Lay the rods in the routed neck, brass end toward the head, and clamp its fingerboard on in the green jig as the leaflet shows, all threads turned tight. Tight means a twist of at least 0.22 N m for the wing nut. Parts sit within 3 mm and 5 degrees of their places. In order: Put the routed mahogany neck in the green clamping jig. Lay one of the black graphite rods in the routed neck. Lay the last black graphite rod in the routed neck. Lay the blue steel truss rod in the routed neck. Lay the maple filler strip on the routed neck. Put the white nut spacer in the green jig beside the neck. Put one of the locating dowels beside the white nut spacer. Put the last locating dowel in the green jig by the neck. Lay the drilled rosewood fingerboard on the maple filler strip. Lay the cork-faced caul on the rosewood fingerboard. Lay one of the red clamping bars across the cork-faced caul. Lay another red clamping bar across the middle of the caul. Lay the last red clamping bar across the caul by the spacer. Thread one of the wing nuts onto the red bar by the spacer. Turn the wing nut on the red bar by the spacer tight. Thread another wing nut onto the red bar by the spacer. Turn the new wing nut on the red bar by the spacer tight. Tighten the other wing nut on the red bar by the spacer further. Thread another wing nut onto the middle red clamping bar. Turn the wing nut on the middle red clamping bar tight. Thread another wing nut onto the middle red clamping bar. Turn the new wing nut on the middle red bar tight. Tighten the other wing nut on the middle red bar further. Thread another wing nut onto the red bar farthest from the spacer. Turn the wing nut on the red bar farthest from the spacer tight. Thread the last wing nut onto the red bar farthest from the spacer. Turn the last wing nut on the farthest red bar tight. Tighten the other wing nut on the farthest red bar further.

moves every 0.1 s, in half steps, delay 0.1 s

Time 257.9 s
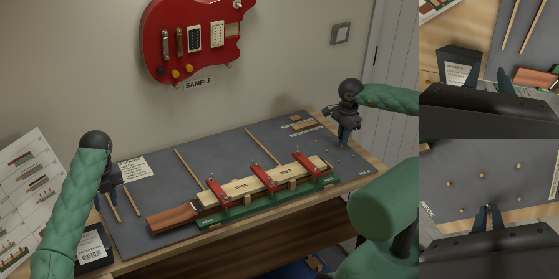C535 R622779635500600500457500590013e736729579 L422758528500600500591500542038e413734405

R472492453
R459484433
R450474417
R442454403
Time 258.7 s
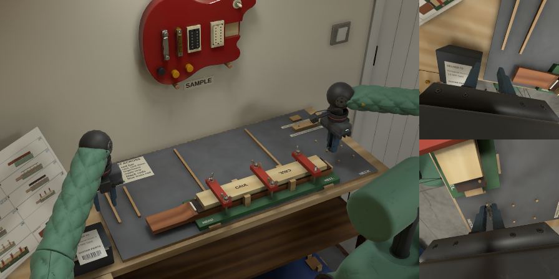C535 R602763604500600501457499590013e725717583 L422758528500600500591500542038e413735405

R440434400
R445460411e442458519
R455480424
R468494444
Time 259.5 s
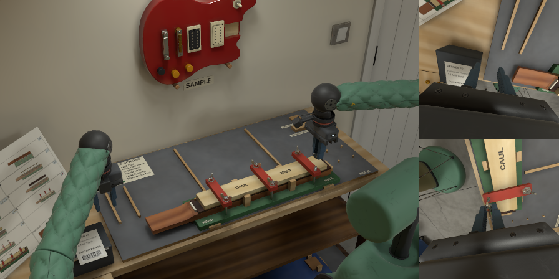C535 R586752577500600500457500590013e711707588 L422758528500600500591500542038e413734406

R502506499
hold
hold
hold
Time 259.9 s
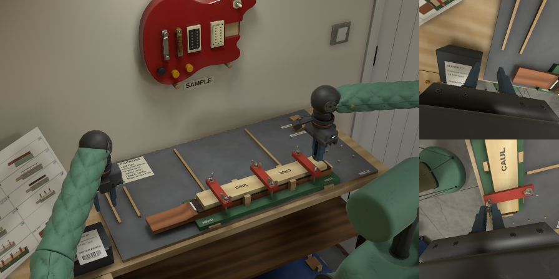C535 R585753577500600500457500590013e711707588 L422758528500600500591500542038e413734405

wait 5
R504508499
R504520499
R503530498
R502532499e490510507
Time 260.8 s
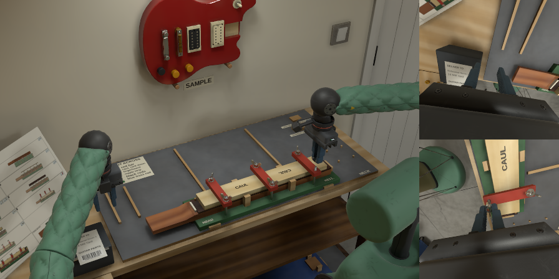C535 R586757577500600500457500590013e711709588 L422758528500600500591500542038e413734406

R503526498
R503516498
R503514498
R503516500500508500500
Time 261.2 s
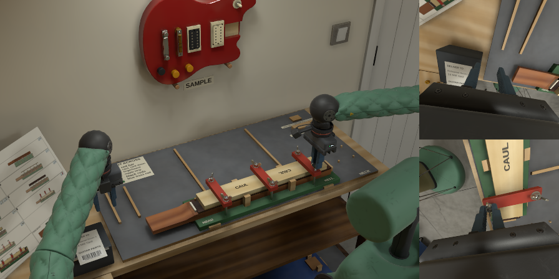C535 R586762577500600500457500590013e712710589 L422758528500600500591500542038e413734405

R502512499500546500500
R502502499500586500500e492486499
R503498498500610500500
R503498498500614500500e494476495
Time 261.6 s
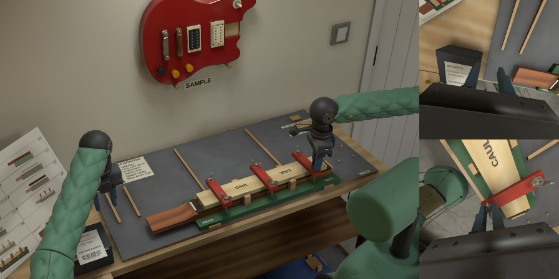C535 R586763577500600500506500600013e712708588 L422758528500600500591500542038e413735406

R503498498500614500500
R502498499500608500500e491474494
R502498499500568500500
R502498499500528500500
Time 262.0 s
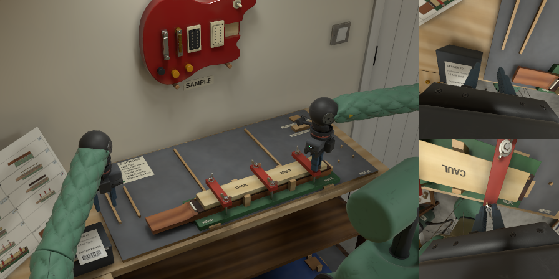C535 R586763577500600500568500573013e712703586 L422758528500600500591500542038e413735406

hold
hold
R503498500500500500533
hold
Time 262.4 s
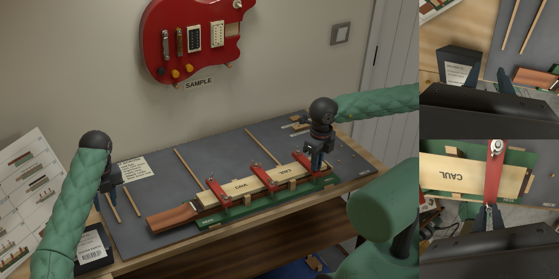C535 R586763577500600500570500571014e712703586 L422758528500600500591500542038e413735406

hold
R503498498
hold
R503490498
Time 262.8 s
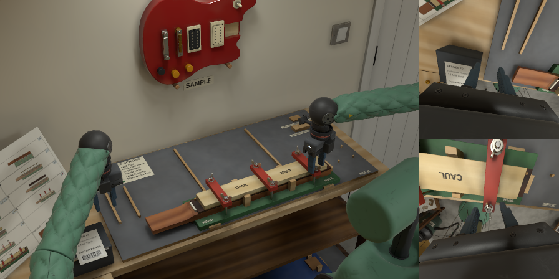C535 R586764577500600500570500571046e712703586 L422758528500600500591500542038e413735406

R500484497
R496484485
R492490469500498500500
R493492448500488500500
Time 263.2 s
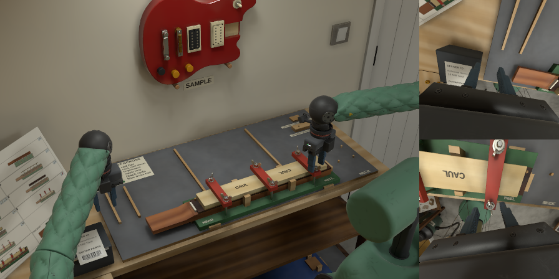C535 R585761574500600500570500571046e710701586 L422758528500600500591500542038e413735405

R496496438500478500500
R492498459500474500500e474494509
R481498482498472501500e470498513
R474496509498472501500e469504516
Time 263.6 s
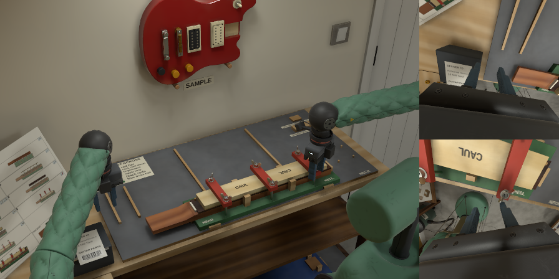C535 R582761566500600500557499582046e706699587 L422757528500600500591500542038e413734406

R476498525498472501500
R483500538500472500500
R492500543501472502500
R514498535501472502500
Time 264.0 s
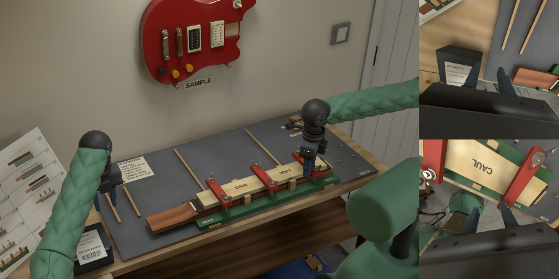C535 R578761572500600500540500592046e703702589 L422758528500600500591500542038e413734406

R531496522501472502500
R544498502500472500500
R548498487500472500500
R551498474500472500500e535512486
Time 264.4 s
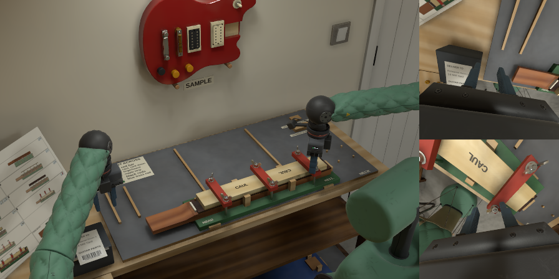C535 R585761574500600500521500598046e711706588 L422758528500600500591500542038e413734405

R548498464500474500500
R530498463500474500500
R508498464500472500500
R486498475500472500500
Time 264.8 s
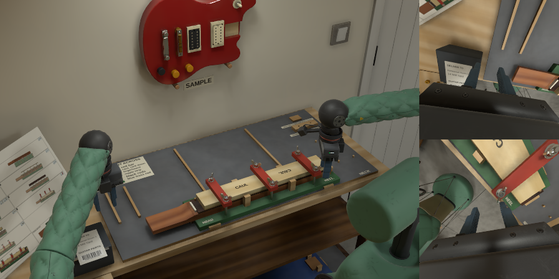C535 R591761568500600500502500600046e716707586 L422757528500600500591500542038e413735405

R475498486500472500500
R465498504500474500500
R461498512500472500500e453496521
R470498523500472500500
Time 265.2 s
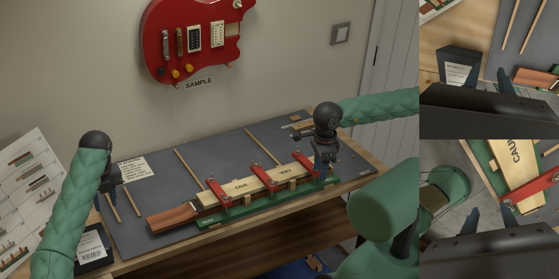C535 R584761567500600500482500598046e708707589 L422758528500600500591500542038e413735406

R484498532500472500500
R509498536501472502500
R528498531501472502500
R546496521501472502500
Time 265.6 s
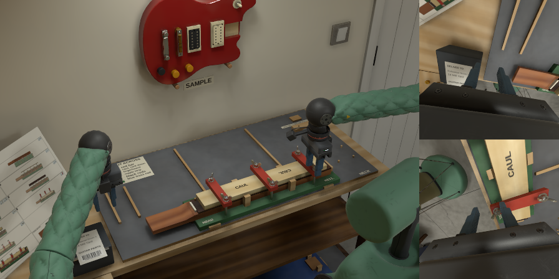C535 R584761573500600500463500593046e709709590 L422758528500600500591500542038e413734406

R548496511500474500500
R535498504500484500500
hold
hold
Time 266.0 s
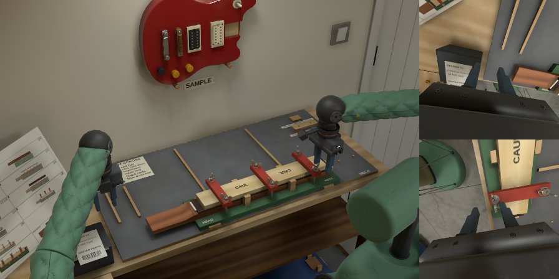C535 R590761575500600500452500588046e716713588 L422757528500600500591500542038e413734405

hold
R525498494500490500500e515506494
R543498488500478500500e534508485
R536496478500472500500e524512492
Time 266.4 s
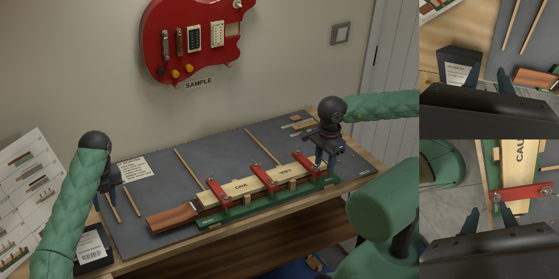C535 R594761574500600500446500584047e720713586 L422758528500600500591500542038e413734406

R514496469500472500500e500506503
R490498473500472500500e477498512
R473498478500472500500
R459498486500472500500
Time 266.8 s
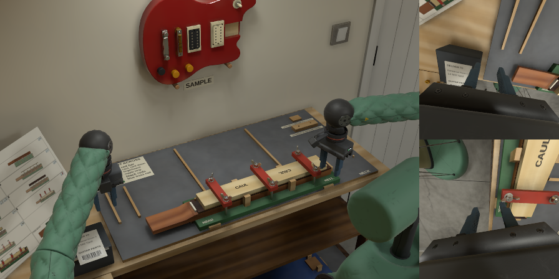C535 R593761569500600500430500572046e718713587 L422758528500600500591500542038e413734405

R455498494500472500500
R467498510500472500500
R484498525498474501500
R505498536498474501500
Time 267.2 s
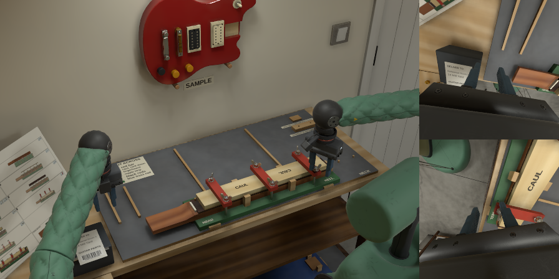C535 R586761571501600500418500557046e711713590 L422758528500600500591500542038e413734406

R518498537501474502500
R507500530501482502500e501510502
R492502519e483500508
R487510510
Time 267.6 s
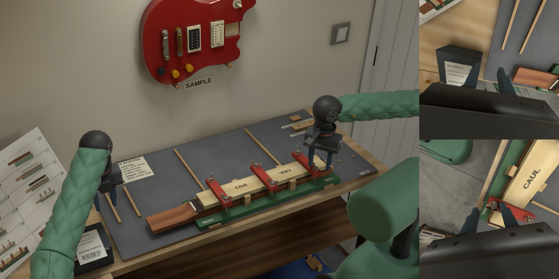C535 R587761577500600500411500546046e712715590 L422757528500600500591500542038e413734405

R494516502
R502512499
R504504499500500500460
R504498499500500500460
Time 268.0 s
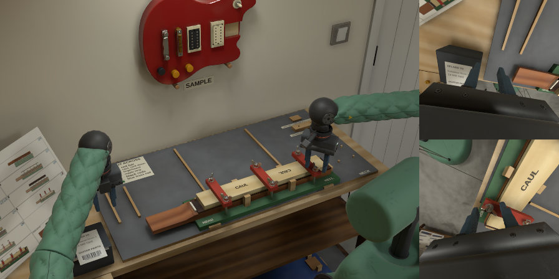C535 R586764577500600500411500546045e711716591 L422758528500600500591500542038e413734405

R502498499500500500460
R502498499500500500477
hold
hold
R503498498500508500500
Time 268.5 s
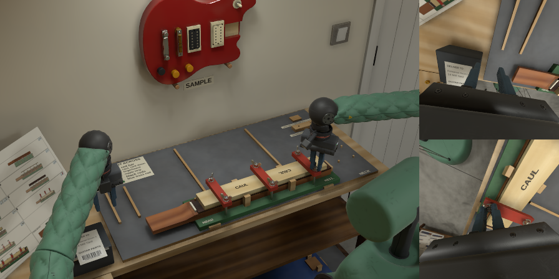C535 R586764577500600500411500546012e711716591 L422758528500600500591500542038e413734405

R503498498500548500500
R503498498500590500500e496484498
R503498498501612502500
R503498498501618502500e495476494
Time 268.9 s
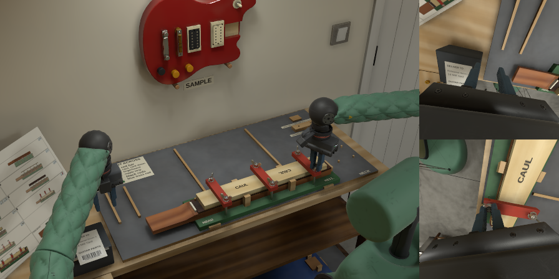C535 R586764577500600500438500578012e711713590 L422758528500600500591500542038e413734405

R503498498500620500500
R502498499500622500500e494476495
R502498499500620500500
R502498499500620500500e494474495
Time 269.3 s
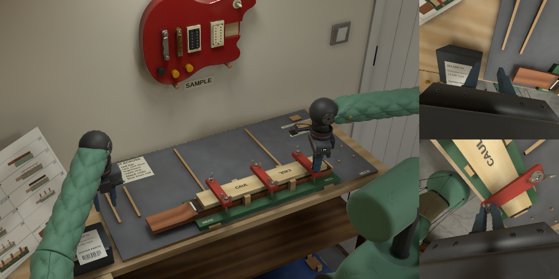C535 R586764577500600500518500598012e711708588 L422758528500600500591500542038e413735406

R502498499500618500500
R503498500500610500500e494476495
R503498500500572500500
R503498500501530502500
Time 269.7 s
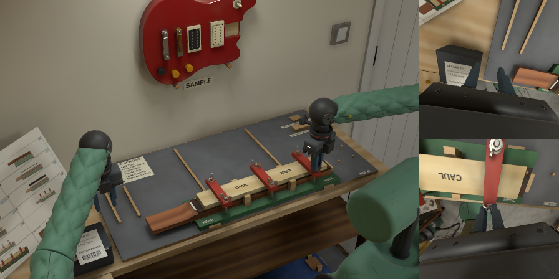C535 R586764577500600500582500557013e712703586 L422758528500600500591500542038e413734406

hold
hold
R503498500500502500517
hold
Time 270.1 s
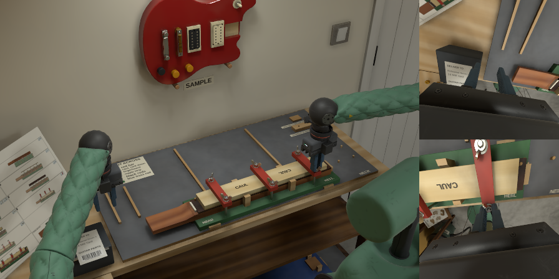C535 R586764577500600500585500553013e712703586 L422758528500600500591500542038e413734406

hold
hold
R503496498
R503488498
R503482498
